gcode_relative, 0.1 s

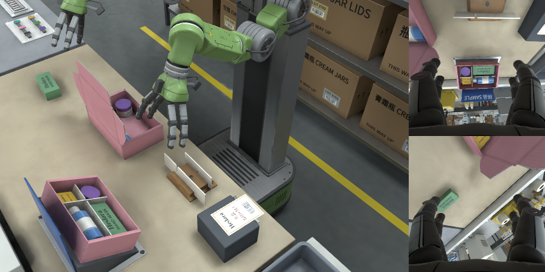R 576 -223 246, 49 13 -86, 55 72 42, 126, tips 18 -74 147, 18 74 147, -18 74 147, -18 -74 147. L 561 270 223, 42 6 -90, 0 100 7, 126, tips 18 74 147, 18 -74 147, -18 -74 147, -18 74 147. Base. Camera 961 962 977, -44 -56 -70, -78 62 0

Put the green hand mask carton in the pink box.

T1 G91 G1 X7.9 Y-20.0 Z-12.9 A-2.8 B2.3 C4.3 S126.1
